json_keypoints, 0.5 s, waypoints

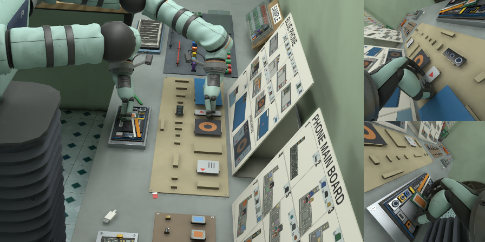R 377 27 23, 1 -2 -100, 17 -99 2, 26, tips 13 13 90, 13 66 91, 6 37 62. L 593 100 7, 0 1 -100, -3 100 1, 12, tips 14 -22 91, 15 -56 92, 5 -37 56. Base. Camera 530 -1356 853, -1 86 -52, 100 4 5
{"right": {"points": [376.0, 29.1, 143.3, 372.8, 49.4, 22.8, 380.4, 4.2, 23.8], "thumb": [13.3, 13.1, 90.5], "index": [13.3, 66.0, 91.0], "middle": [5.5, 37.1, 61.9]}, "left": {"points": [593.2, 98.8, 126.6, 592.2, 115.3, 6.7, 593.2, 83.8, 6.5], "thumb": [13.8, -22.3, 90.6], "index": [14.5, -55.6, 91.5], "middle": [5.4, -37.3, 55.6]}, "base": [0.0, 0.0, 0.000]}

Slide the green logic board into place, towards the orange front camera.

{"right": {"points": [376.6, 28.4, 138.8, 373.8, 46.7, 18.4, 380.7, 5.5, 19.2], "thumb": [13.3, 16.6, 90.5], "index": [13.3, 62.0, 91.0], "middle": [5.5, 37.4, 61.2]}, "left": {"points": [593.2, 99.0, 125.6, 592.4, 109.7, 5.7, 593.1, 89.7, 5.6], "thumb": [13.6, -24.7, 89.4], "index": [15.3, -50.8, 89.8], "middle": [5.4, -37.4, 55.6]}}
